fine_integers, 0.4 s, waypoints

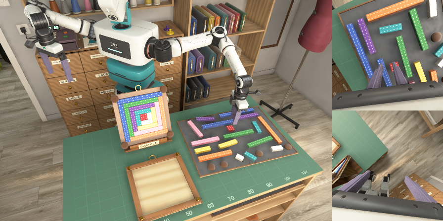R 425 -116 344, 0 0 -100, 0 -100 0, 128. L -18 663 57, 0 1 -100, 81 59 1, 34. Base. Camera 937 794 939, -63 -38 -68, -52 86 0
42471,-11613,34353,-31400,35,-3,12800,-1771,66264,5722,14270,27985,121,3435,0,0,0

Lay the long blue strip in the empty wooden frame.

42466,-11621,34352,-31395,37,-20,12800,-1734,66262,5719,14267,27985,121,3435,-1,0,1588
